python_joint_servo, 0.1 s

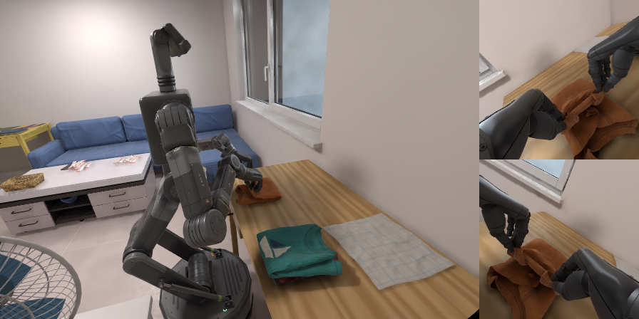R joints 7 37 -54 135 -3 -69 60, 295 -54 842, 9 26 -96, 97 19 14, 0, tips 13 38 125, 22 48 125, 4 51 126, -13 47 122, -28 49 109. L joints -1 37 -41 135 8 -63 45, 300 74 843, 5 -27 -96, -95 29 -13, 0, tips 15 -39 125, 20 -48 125, 3 -49 126, -12 -47 121, -28 -49 109. Torso joints 338. Base. Camera 61 -916 1362, 19 90 -39, 97 -23 -7
right.servo_j([0.114, 0.639, -0.943, 2.359, -0.061, -1.213, 1.054])
right.gripper.move(0.000)
right.move_thumb(0.013, 0.038, 0.125)
right.move_index(0.022, 0.048, 0.125)
right.move_middle(0.004, 0.051, 0.126)
right.move_ring(-0.013, 0.047, 0.122)
right.move_little(-0.028, 0.049, 0.109)
left.servo_j([-0.014, 0.645, -0.715, 2.355, 0.139, -1.099, 0.782])
left.gripper.move(0.000)
left.move_thumb(0.015, -0.039, 0.125)
left.move_index(0.020, -0.048, 0.125)
left.move_middle(0.003, -0.049, 0.126)
left.move_ring(-0.012, -0.047, 0.121)
left.move_little(-0.028, -0.049, 0.109)
torso.move(0.338)
base.move(0.000, 0.000, 0.000)

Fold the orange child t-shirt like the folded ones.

right.servo_j([0.078, 0.642, -0.957, 2.335, -0.106, -1.172, 1.069])
right.move_thumb(0.017, 0.055, 0.119)
right.move_index(0.020, 0.040, 0.121)
right.move_middle(0.004, 0.047, 0.123)
left.servo_j([-0.065, 0.654, -0.721, 2.336, 0.089, -1.034, 0.790])
left.move_thumb(0.016, -0.055, 0.119)
left.move_index(0.020, -0.040, 0.121)
left.move_middle(0.004, -0.043, 0.123)
